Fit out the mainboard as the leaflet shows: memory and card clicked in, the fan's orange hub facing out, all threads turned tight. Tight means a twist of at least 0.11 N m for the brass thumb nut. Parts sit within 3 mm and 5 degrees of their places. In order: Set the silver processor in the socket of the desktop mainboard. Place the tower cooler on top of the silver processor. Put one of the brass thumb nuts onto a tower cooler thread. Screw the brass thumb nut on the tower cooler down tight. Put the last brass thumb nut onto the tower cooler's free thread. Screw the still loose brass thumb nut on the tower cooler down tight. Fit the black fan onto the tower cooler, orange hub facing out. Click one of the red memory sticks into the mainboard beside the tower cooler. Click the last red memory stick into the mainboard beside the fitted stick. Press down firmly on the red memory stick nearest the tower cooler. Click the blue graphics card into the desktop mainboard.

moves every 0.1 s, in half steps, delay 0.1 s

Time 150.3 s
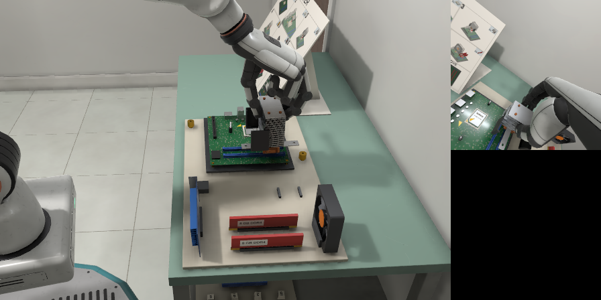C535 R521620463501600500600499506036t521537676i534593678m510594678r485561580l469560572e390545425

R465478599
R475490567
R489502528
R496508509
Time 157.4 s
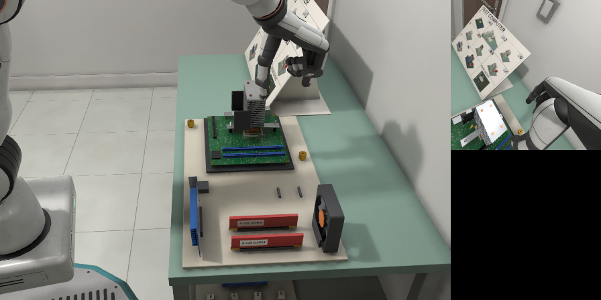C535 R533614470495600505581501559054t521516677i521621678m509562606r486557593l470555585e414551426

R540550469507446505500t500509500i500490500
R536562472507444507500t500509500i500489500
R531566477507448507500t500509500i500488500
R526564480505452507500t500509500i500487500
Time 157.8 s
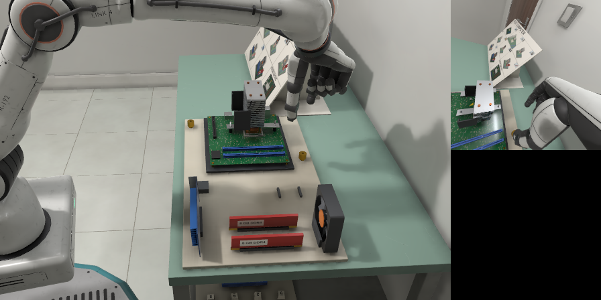C535 R541626464489599506550501586037t521527677i521608679m509562606r486557593l470555585e436564423

R523558484503456507500t500503500i500493500
R521552486503462505500t500504500i500495500
R517544487503468505500t500503499i500494499l500500499
R510530492501478504500t502515497i502483496m500500497r500501497l500500497
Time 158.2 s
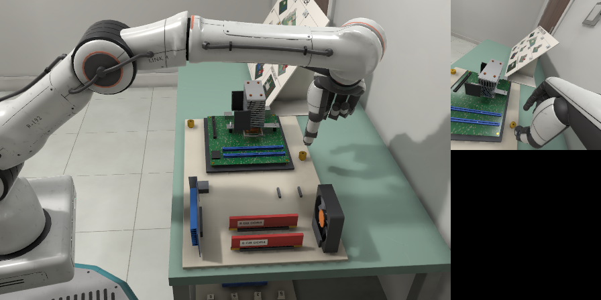C535 R547638460484599504521499598025t521534677i522598679m509562605r486557593l470555585e454584422

R503514496501488504500t501503499i500496499m500501500r500500501l500500499
R500504498t500498501i499505501m500500501l500500501
R500504498500498500500r500500502
R498502500500498500500
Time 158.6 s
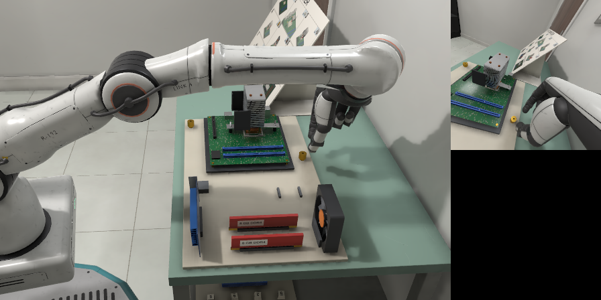C535 R548641459481598503512499599019t522538676i522594678m509562605r486557594l469555584e458591422

R498502500
R500500500500498500500l501500500
hold
R498498500
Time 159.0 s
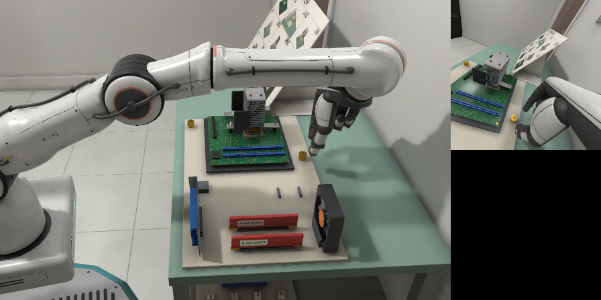C535 R548642459481598503511499599021t521536677i522596678m509562606r486557594l470556585e459592422

hold
hold
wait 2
R487518504
R476538508
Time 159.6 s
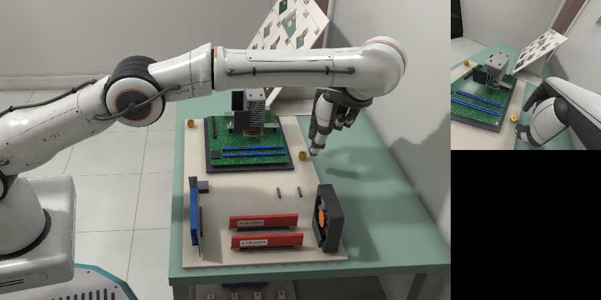C535 R548642459482598503511499599021t521536677i522596678m509562606r486557594l470556585e458590422

R474542507498500500500
R481532503
R487516502500500500500
hold
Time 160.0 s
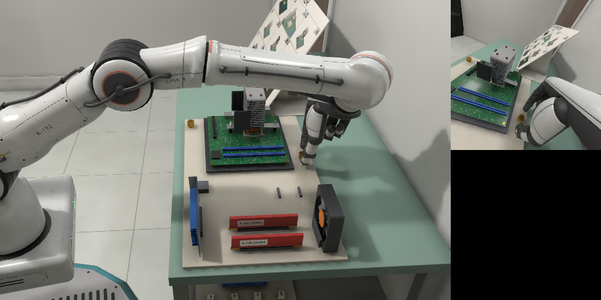C535 R543651461481598502511500599021t521536677i522596678m509562606r486557594l470556585e454584423

R498498500
Rt500503500i500497500
Rt500506500i500495500
Ri500495500
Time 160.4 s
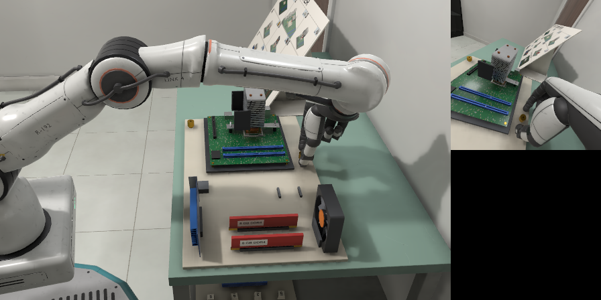C535 R543651461481598502511500599019t521538677i522594678m509562606r486557594l470556585e454584423

Rt500505500i500494500
Rt500504500i500494500
Rt500504500i501494500
Rt500504500i501494500
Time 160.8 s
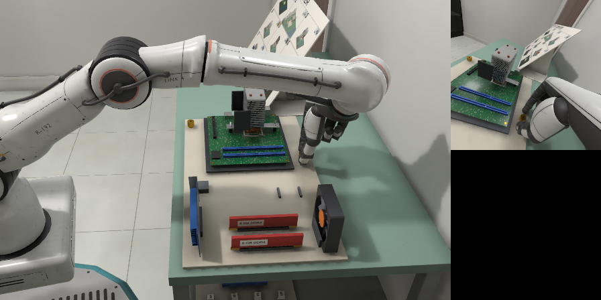C535 R543651461481598502511500599008t522545677i522587678m509562605r486557594l470556585e454584423

Rt500505500i501494500
Rt499505500i500494500
Rt500503499i500496499
Rt501510497i501490496m500500497r500500497l500500497
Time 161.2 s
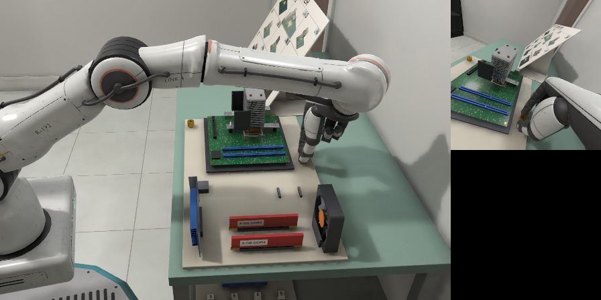C535 R543650461481598502511500599003t521548677i522582679m509562605r486557594l470556585e454584423

Rt502517494i503483493m500499495r500500496l501500496
Rt502519494i503482493r500500496
Rt502519494i503482494m500500495r500500496l501501496
Rm500500495r500500496
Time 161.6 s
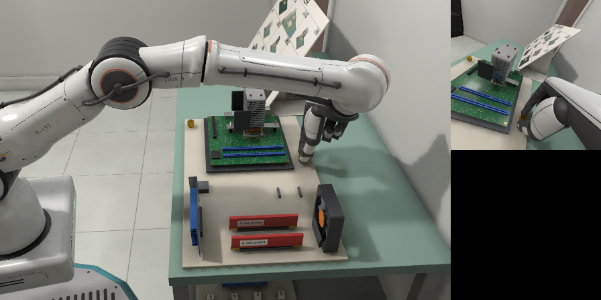C535 R543651461481598502511500599001t521549676i523581678m509561601r486557590l470556581e454584423

Rm500500496r500500496l501501497
Rm500500496r500501496l500501497
R498494500i503482493m500500496r499501496l500501497
R498480500m500500496r499501496l500501497
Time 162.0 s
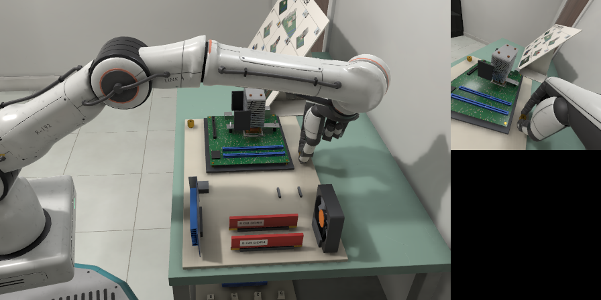C535 R543651461481598502511500599001t521549676i523581678m509562595r486558585l470557576e454584423

R495464503m500500496r499501497l500501497
R483456523500492500500
R469454549500484500500m500501497r500502498l500501498
R457458569500478500500
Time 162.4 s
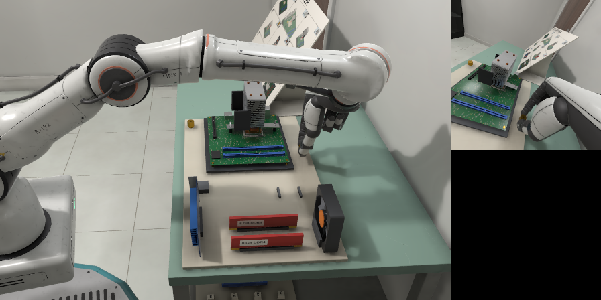C535 R541643464481598502507499600001t521549677i523580678m509562591r486558581l469559573e453582425

R451458578500476500500m500502499r500502499
R454466575500476502500
R457472565500478502500
R472488540500486502500
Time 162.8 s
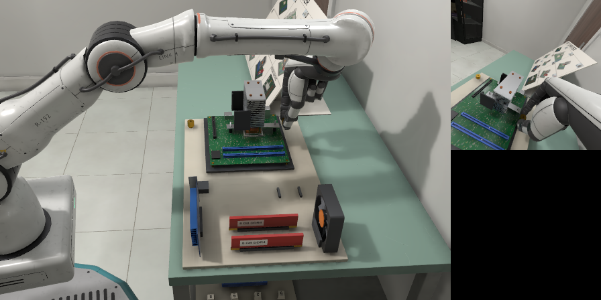C535 R531636480481598498490500599002t521549677i523580678m509564589r486560580l469559572e450580433

R487502516
R495508503
R498506502502500500500
R498502500
